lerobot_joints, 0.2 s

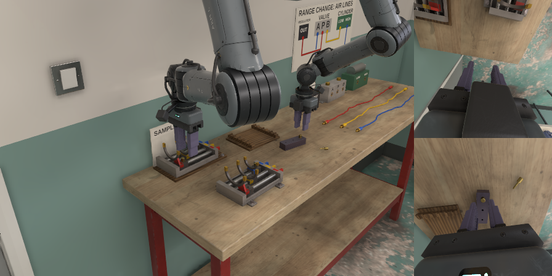R joints -27 20 14 88 -47 -55 -54, 212 -412 79, 0 0 -100, -100 -1 0, 27. L joints -36 13 -16 123 -3 -84 -66, 200 182 205, 0 0 -100, -100 0 0, 42. Torso joints 772. Base. Camera -528 760 692, 67 -60 -44, -68 -73 -3
{"right_j1.pos": -26.9, "right_j2.pos": 20.4, "right_j3.pos": 14.2, "right_j4.pos": 87.7, "right_j5.pos": -46.5, "right_j6.pos": -55.1, "right_j7.pos": -53.6, "right_grip.pos": 28, "left_j1.pos": -36.3, "left_j2.pos": 12.6, "left_j3.pos": -16.3, "left_j4.pos": 122.7, "left_j5.pos": -3.2, "left_j6.pos": -84.4, "left_j7.pos": -66.2, "left_grip.pos": 45, "t1.pos": 772.1, "forward.pos": 0.0, "left.pos": 0.0, "turn_left.pos": 0.0}

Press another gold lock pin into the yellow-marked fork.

{"right_j1.pos": -26.3, "right_j2.pos": 20.9, "right_j3.pos": 12.3, "right_j4.pos": 85.4, "right_j5.pos": -43.7, "right_j6.pos": -53.7, "right_j7.pos": -55.1, "right_grip.pos": 28, "left_j1.pos": -36.3, "left_j2.pos": 12.6, "left_j3.pos": -16.3, "left_j4.pos": 122.7, "left_j5.pos": -3.2, "left_j6.pos": -84.4, "left_j7.pos": -66.2, "left_grip.pos": 45, "t1.pos": 772.1, "forward.pos": 0.0, "left.pos": 0.1, "turn_left.pos": 0.0}
